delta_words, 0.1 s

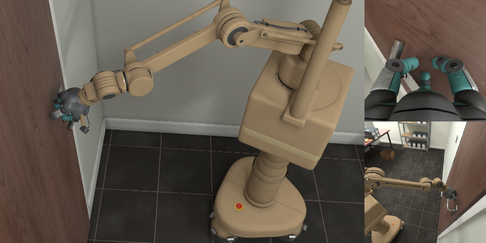R -325 1129 972, -74 67 5, -67 -74 5, 30, tips 0 -26 119, 22 13 120, -22 13 120. Camera 2272, 6 76 65, 100 -7 0

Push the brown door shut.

R left 14 away 1 ccw 1 open 1t500500501i500500500m500500500
